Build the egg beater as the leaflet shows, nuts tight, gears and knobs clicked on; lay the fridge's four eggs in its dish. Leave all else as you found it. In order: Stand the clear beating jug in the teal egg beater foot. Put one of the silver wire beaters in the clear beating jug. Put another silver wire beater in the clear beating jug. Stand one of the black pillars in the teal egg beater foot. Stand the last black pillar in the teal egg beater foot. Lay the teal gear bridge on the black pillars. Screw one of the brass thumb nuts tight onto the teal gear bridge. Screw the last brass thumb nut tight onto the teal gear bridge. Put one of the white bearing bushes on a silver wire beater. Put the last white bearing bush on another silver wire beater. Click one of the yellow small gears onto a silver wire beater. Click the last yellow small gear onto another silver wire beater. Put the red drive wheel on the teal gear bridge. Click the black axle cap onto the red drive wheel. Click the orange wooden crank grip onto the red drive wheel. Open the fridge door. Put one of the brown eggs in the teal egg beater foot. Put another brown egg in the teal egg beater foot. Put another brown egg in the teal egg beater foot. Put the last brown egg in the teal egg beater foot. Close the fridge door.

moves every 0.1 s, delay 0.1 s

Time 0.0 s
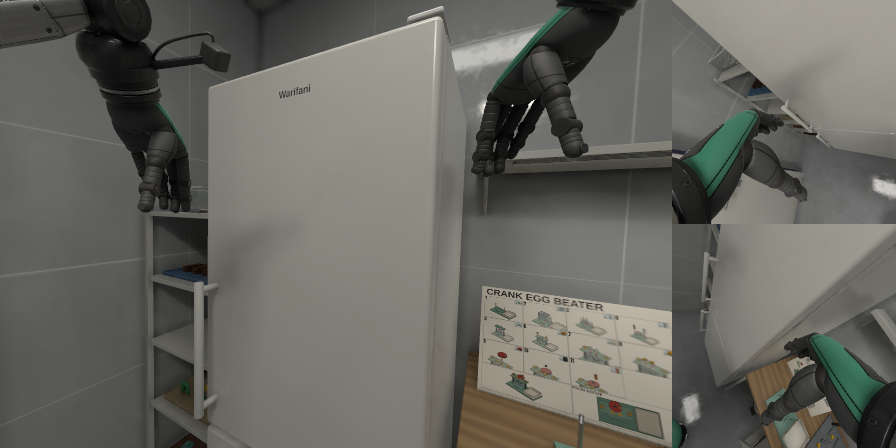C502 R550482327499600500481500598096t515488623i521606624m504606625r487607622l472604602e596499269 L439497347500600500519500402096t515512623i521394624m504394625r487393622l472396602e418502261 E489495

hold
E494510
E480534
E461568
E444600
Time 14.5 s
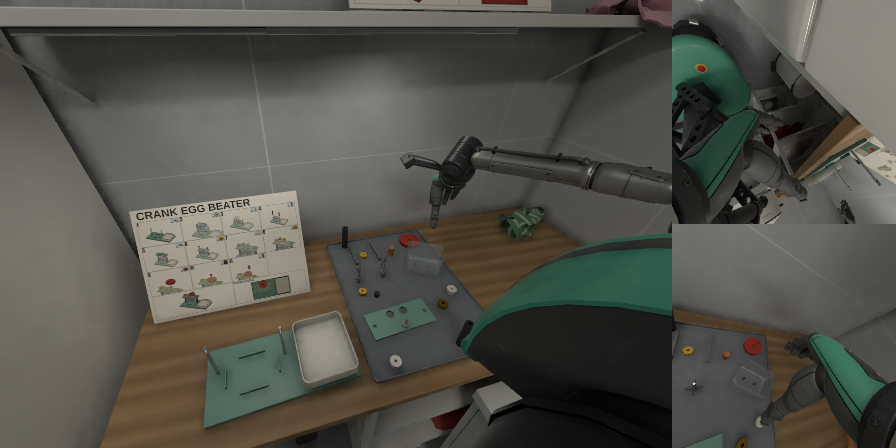C536 R565599402500600500529500596096t515488623i521606624m504606625r487607622l472604602e603535306 L414666253554481582494402482096t515512623i521394624m504394625r487393622l472396602e444602168 E466536

Rr500498500
Ri501500500m501500500r500475500l501490505
Ri502500500m502500500r501445484l504460505
Ri502500500r502442458l507438483
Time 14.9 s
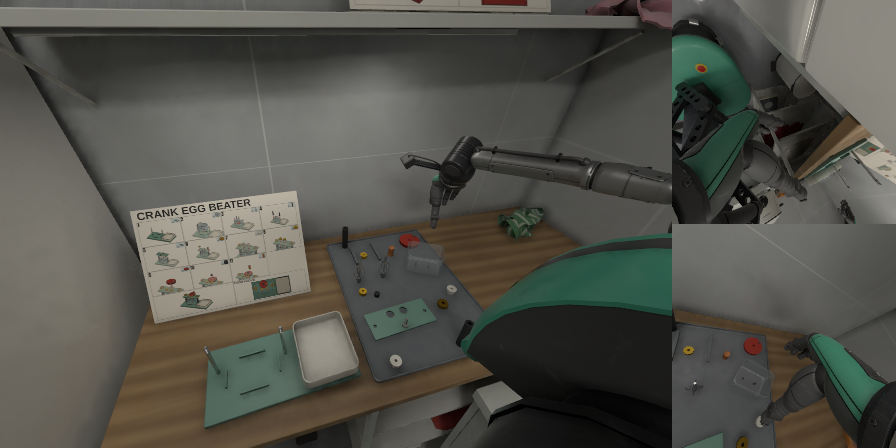C536 R565599402500600500529500596096t515488623i521606624m504606625r487599622l472602604e603535307 L414666254554481582494402482096t515512623i521394624m504394625r487393622l472396602e444602168 E466536

Rr502463447l506449456
Rl503477457
Rl500498475
Rr500501497l500501494
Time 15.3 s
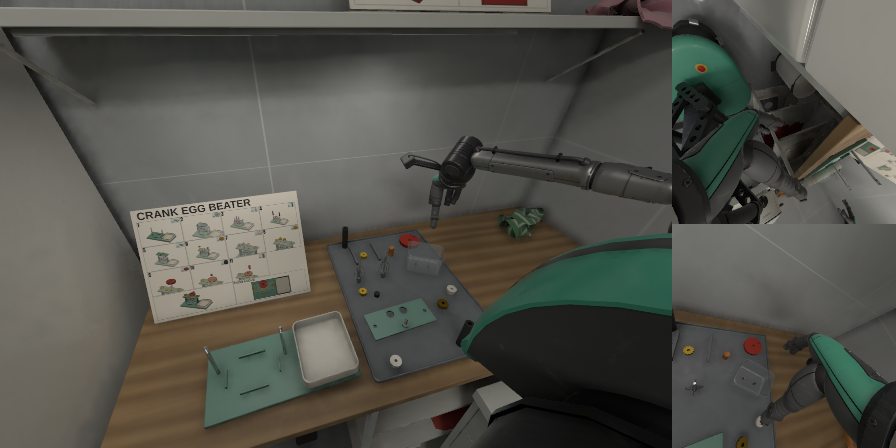C536 R565599402500600500529500596096t515488623i523606624m506606625r490540570l479537569e603535307 L414666254554481582494402482096t515512623i521394624m504394625r487393622l472396602e444602168 E466536

R500503501t500503501i500496501m500497500r500500498l500501496
R502514503t500507502i500494502
R504528506500499500500t500527504i500484503m500486501r500500497l501500497
R505540510t500503500i500498500m500498500r501500500l501500499
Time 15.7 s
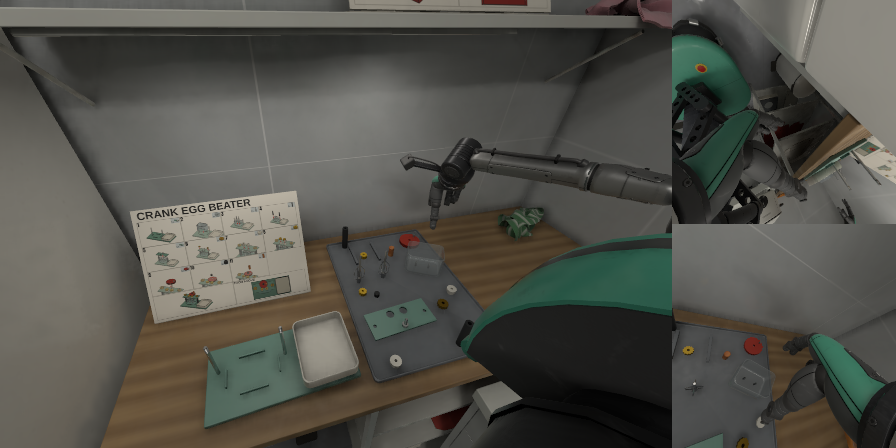C536 R565600402500600500529500596096t515489623i523603625m506605625r490540566l478539561e603536307 L414666254554481582494402482096t515512623i521394624m504394625r487393622l472396602e444602168 E466536

R506546511500498500500t500495499i501504499m500501500r500500501
R506545511
R506540509501499500500
R504530507501499500500
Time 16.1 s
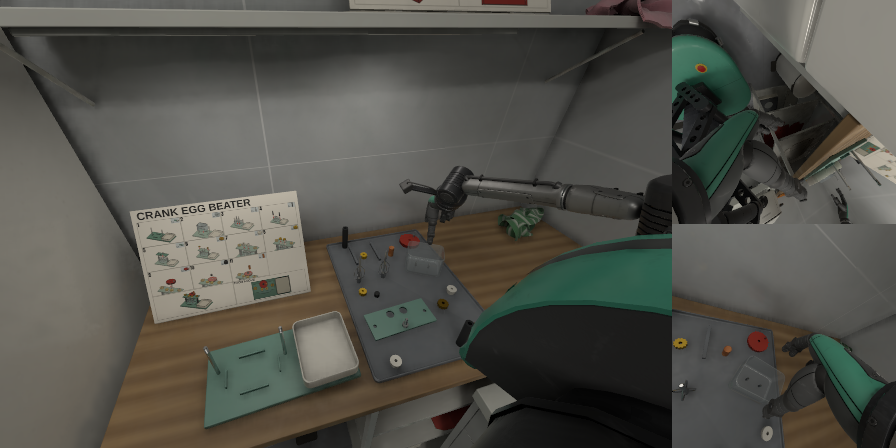C536 R567616406500600499527501596090t515495625i524600626m506601626r490540566l479539559e599542311 L414666254554481582494402482096t515512623i521394624m504394625r487393622l472396602e444602168 E466536

R503520505
R501510502
hold
hold
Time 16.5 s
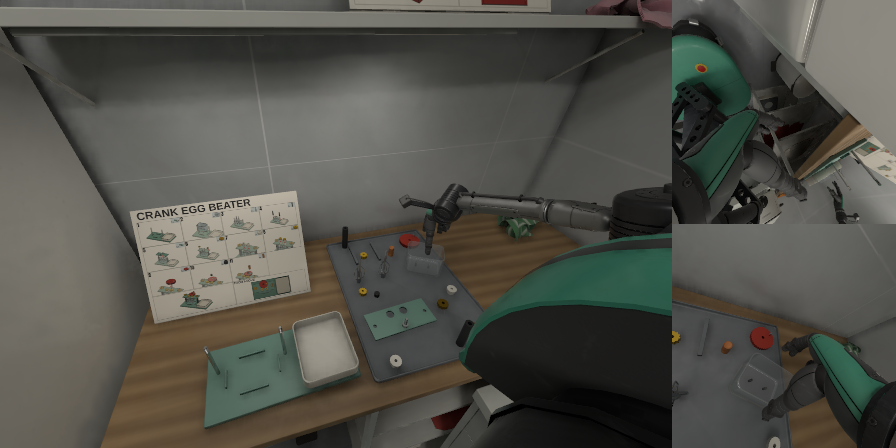C536 R569628409500600500526500596094t515493625i524602626m506602626r490540566l479539559e596547313 L414666254554481582494402482096t515512623i521394624m504394625r487393622l472396602e444602168 E466536

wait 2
R500500500
R501506500
R501513500
R501519500
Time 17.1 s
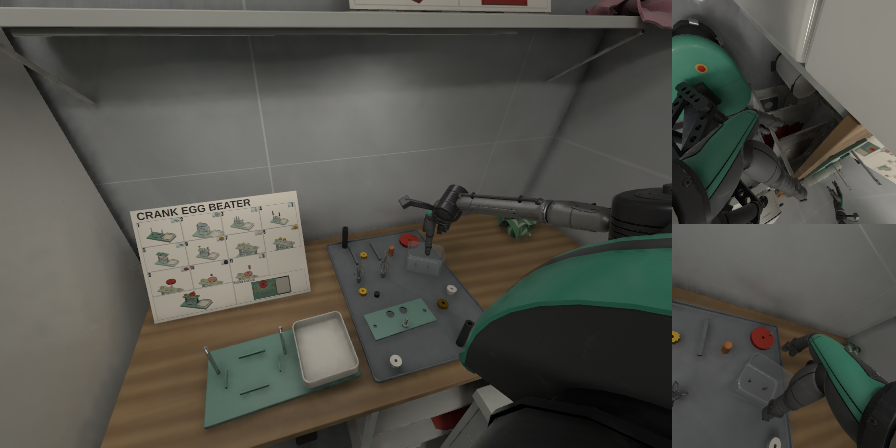C536 R569628409500600500526500596094t515493625i524602626m506602626r490540566l479539559e596547313 L414666254554481582494402482096t515512623i521394624m504394625r487393622l472396602e444602168 E466536

R500523500
R500524500
R500521500t500502500i500498500m500498500
R500513500t500504500i500496500m500496500
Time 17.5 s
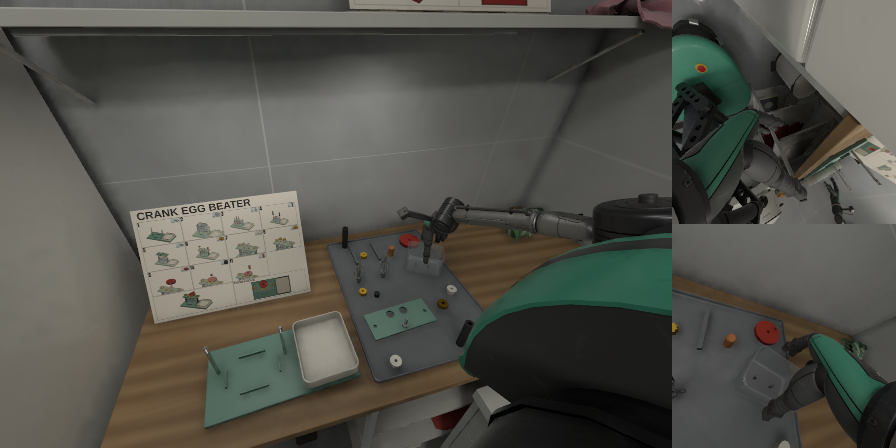C536 R569638409500600500526500596094t515493625i524602626m506602626r490540566l479539559e594552315 L414666254554481582494402482096t515512623i521394624m504394625r487393622l472396602e444602168 E466536

R500506499i500496500
R500502500t500504500i500496500m500496500
R500501500t500504500i500496500m500496500
R500501500t500504500m500496500
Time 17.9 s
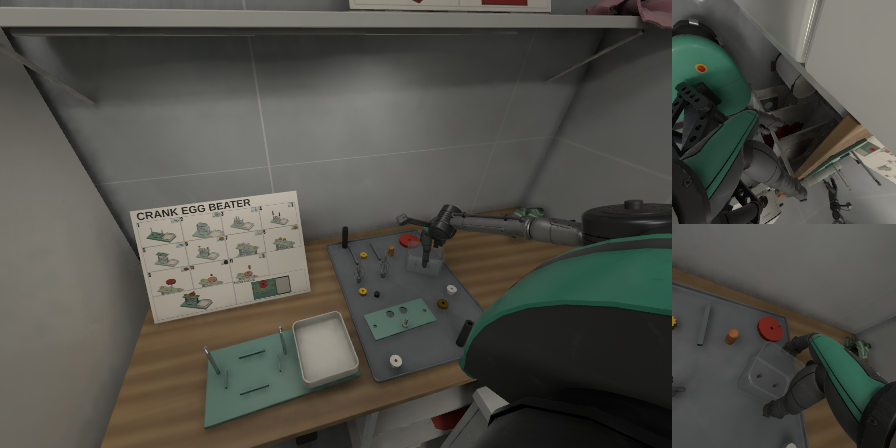C536 R569642409500600500526500596084t515497625i524596626m506597626r490540566l479539559e593554315 L414666254554481582494402482096t515512623i521394624m504394625r487393622l472396602e444602168 E466536

R500502500t500503500i500497500m500496500
Rt500503500i500497500m500496500
R500502500t500503500i500497500m501495500
Rt500503500i500497500m501495500
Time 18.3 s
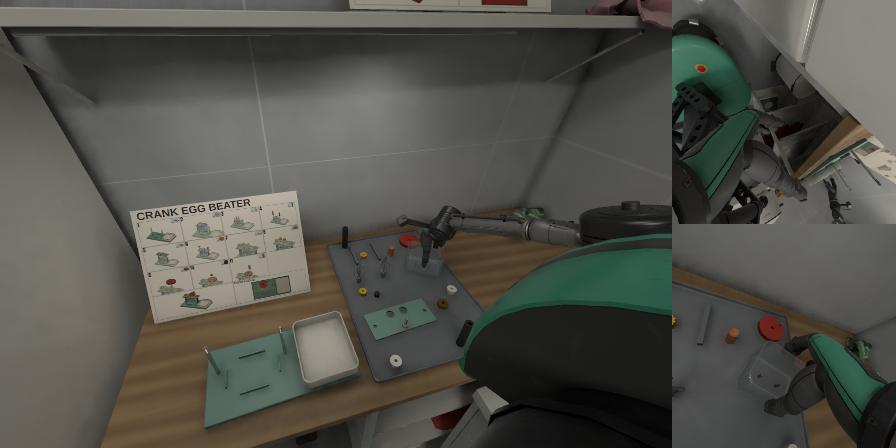C536 R569642409500600500526500596075t515502625i524592626m506592626r490540566l479539559e592554315 L414666254554481582494402482096t515512623i521394624m504394625r487393622l472396602e444602168 E466536

R500501499t500498500i500497500m500500499
Ri500496500m500501500
R500501500t500504500i499500500m500498500
Rt500511500i499498500m500495500r500501498l500500498
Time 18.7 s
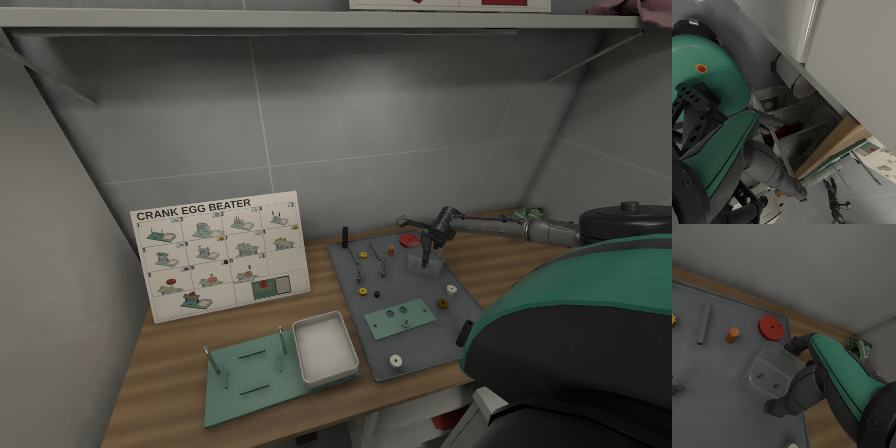C536 R569643409500600500526500596074t515501625i524590626m506590625r490540566l479539559e592554315 L414666254554481582494402482096t515512623i521394624m504394625r487393622l472396602e444602168 E466536

Rt500516500i499495500m500492499r500500497
R499498500i500493500r500500497l501500497
R499487500t500514500i500492500m500491499r500500497
R500473500500499500500r500500497l501501497
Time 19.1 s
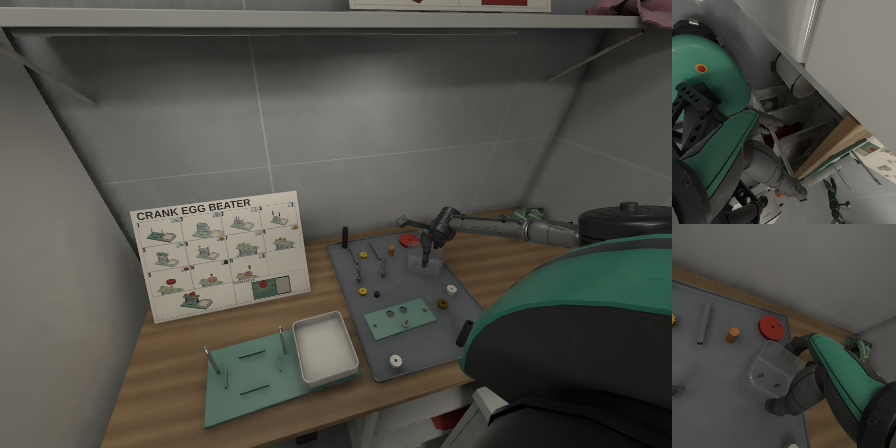C536 R569643409500600500526500596070t515504625i523589625m506589625r490540563l479539557e592554315 L414666254554481582494402482096t515512623i521394624m504394625r487393622l472396602e444602168 E466536

R501457500500497500500r500500497
R499448499500496500500t501515500r500500497l500500498
R493445496500495500500r500501497l500500498
R485449490500495500500
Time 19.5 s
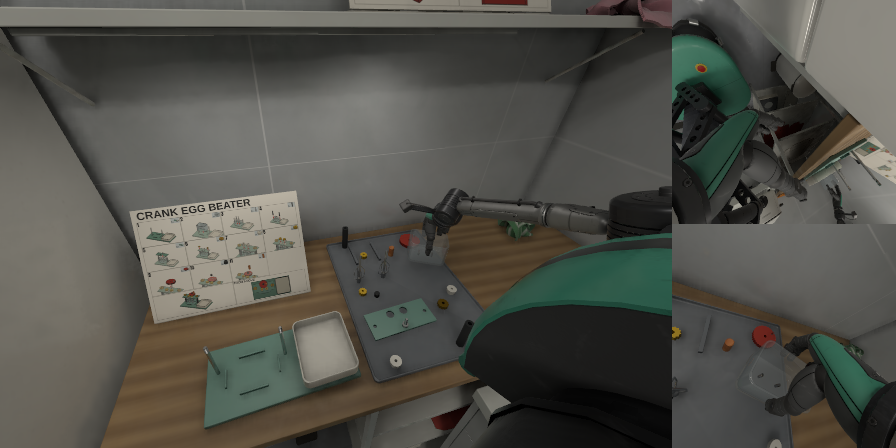C536 R569628409500600500523500597070t515504625i524589625m507589625r490540560l479540554e597547313 L414666254554481582494402482096t515512623i521394624m504394625r487393622l472396602e444602168 E466536

R472462481500495500500
R461475474499494500500t500515500r500501498l500501499
R455485469499494500500
R454489468499495500500
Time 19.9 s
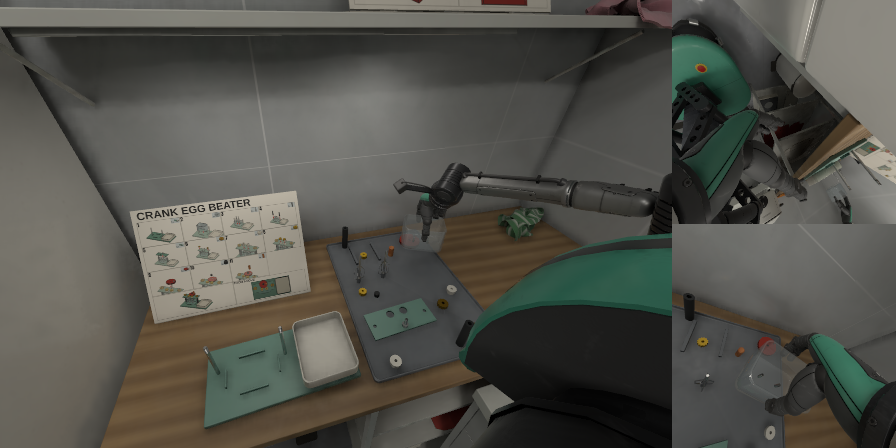C536 R561612403500600501517499599070t515504625i524589625m507589625r490541558l479540553e601539309 L414666254554481582494402482096t515512623i521394624m504394625r487393622l472396602e444602168 E466536

R453491468500496500500r500501499l500501499
R453491468500495500500
R454491468499495500500
R454491468499495500500
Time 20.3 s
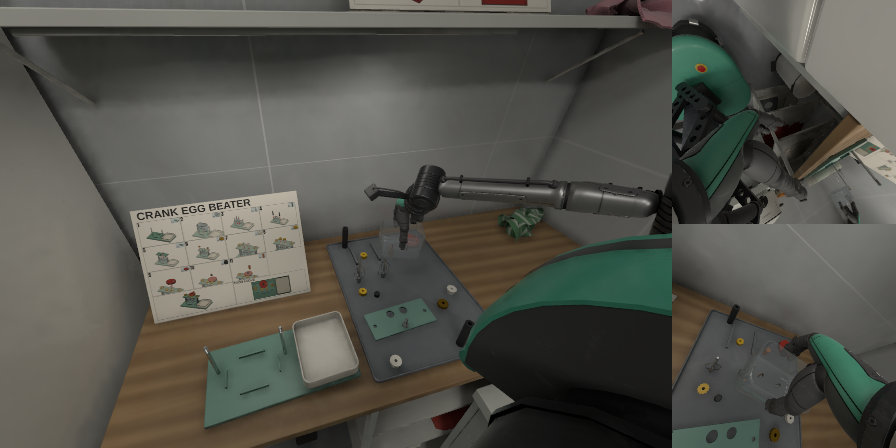C536 R539607388501600501509499600070t515504625i524589625m507589625r490542556l478542551e601539309 L414666254554481582494402482096t515512623i521394624m504394625r487393622l472396602e444602168 E466536

R453491468499495500500
R453490468500495501500
R454490468500495501500e484514514
R454491468499495500500e479515517
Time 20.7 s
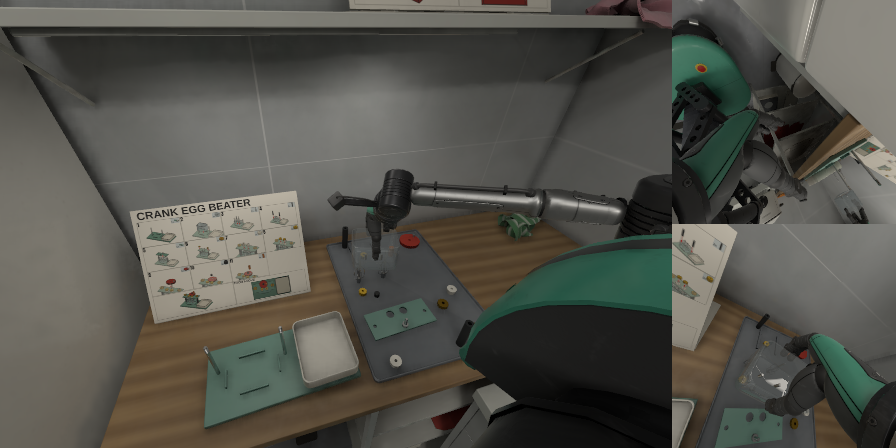C536 R520603374501600500502500600070t515504625i524589625m507589625r490542556l478542551e597544313 L414666254554481582494402482096t515512623i521394624m504394625r487393622l472396602e444602168 E466536

R453491468499495500500
R454491468500495500500
R454491468500495500500
R454491468500495500500
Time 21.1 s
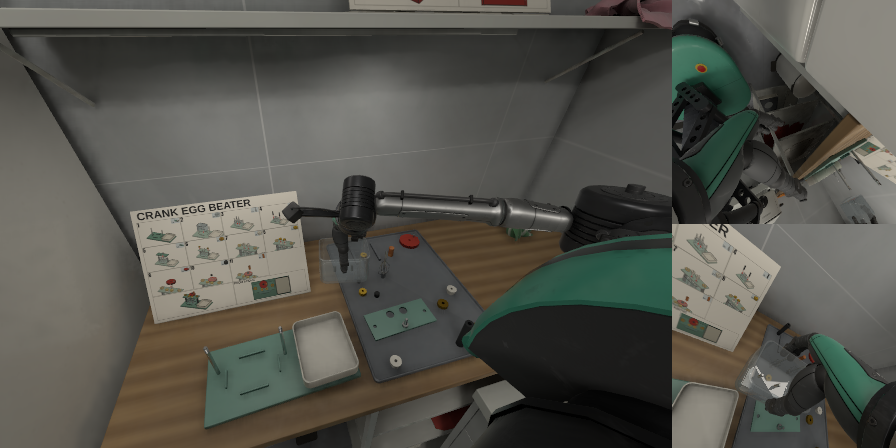C536 R503600363501600500495500600070t515504625i524589625m507589625r490542556l478542551e587552320 L414666254554481582494402482096t515512623i521394624m504394625r487393622l472396602e444602168 E466536

R454491467499495500500
R454491468499495500500e454517515
R453490468500496500500e451512514
R454490468500496500500e448510511
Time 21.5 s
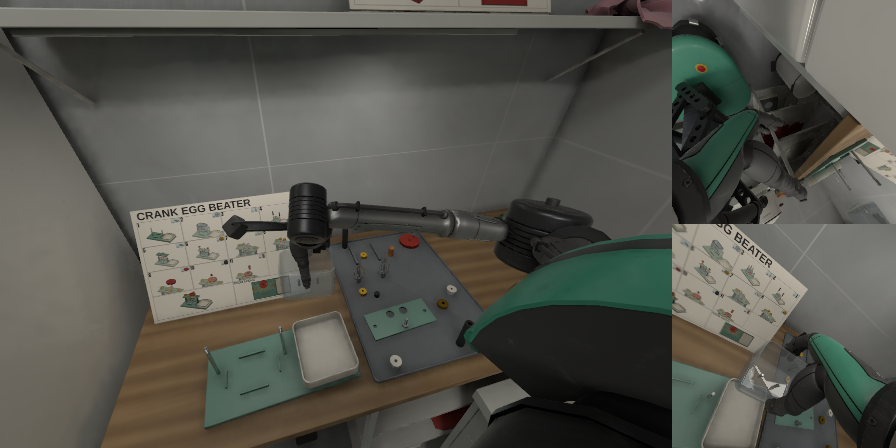C536 R482596347501600500487500599070t515504625i524589625m507589625r490542556l478542551e570560327 L414666254554481582494402482096t515512623i521394624m504394625r487393622l472396602e444602168 E466536

R454491467500495500500e448509507
R454496468499494500500e449509503
R457507470500494500500e454509499
R462522473500495500500
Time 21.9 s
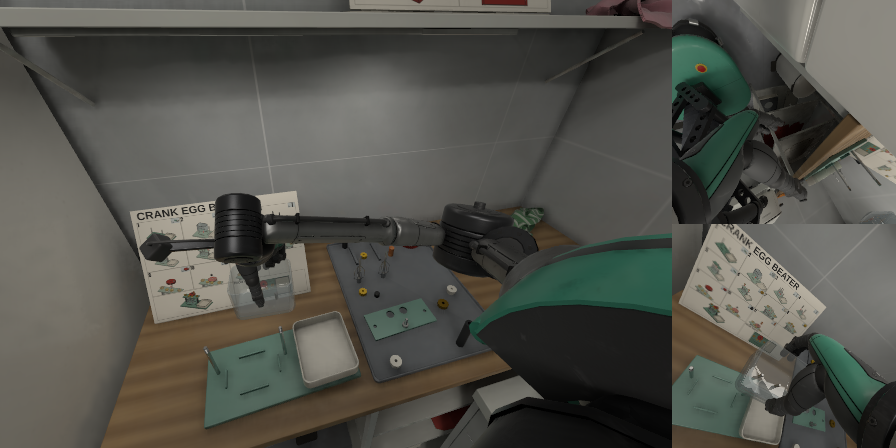C536 R465593335501600500482500598070t515504625i524589625m507589625r490542556l478542551e548564330 L414666254554481582494402482096t515512623i521394624m504394625r487393622l472396602e444602168 E466536

R475538482500496500500
R487549490499496501500
R497555497500497501500
R500556499500497501500e508515492
